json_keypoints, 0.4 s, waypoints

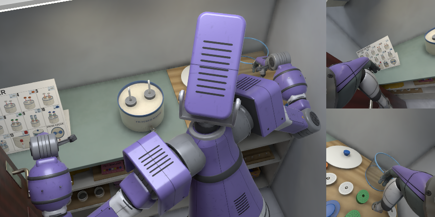R 309 -598 139, 2 0 -100, 88 -47 2, 56, tips 15 11 125, 24 82 126, 7 82 125, -10 40 66. L 392 376 312, 0 0 -100, -100 0 0, 96, tips 15 12 123, 21 -106 124, 4 -106 125, -13 -107 122. Base. Camera -337 417 1307, 51 -36 -78, -61 -80 -3
{"right": {"points": [305.9, -597.5, 259.4, 275.2, -579.9, 138.6, 342.2, -615.6, 140.3], "thumb": [14.7, 11.3, 124.7], "index": [24.1, 82.1, 125.8], "middle": [6.5, 82.3, 125.1], "ring": [-10.1, 40.2, 65.7]}, "left": {"points": [392.1, 376.1, 431.7, 334.1, 376.0, 311.7, 450.1, 375.9, 311.8], "thumb": [15.0, 12.0, 123.1], "index": [21.1, -105.6, 124.2], "middle": [4.0, -106.2, 125.3], "ring": [-12.6, -106.9, 121.5]}, "base": [0.0, 0.0, 0.000]}

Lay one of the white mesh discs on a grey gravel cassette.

{"right": {"points": [269.2, -728.0, 186.5, 242.3, -705.7, 65.6, 301.0, -753.6, 67.4], "thumb": [14.7, 11.4, 124.7], "index": [24.1, 82.3, 125.8], "ring": [-10.1, 40.9, 65.1]}, "left": {"points": [392.2, 376.0, 431.6, 334.2, 376.0, 311.7, 450.2, 376.0, 311.6]}}
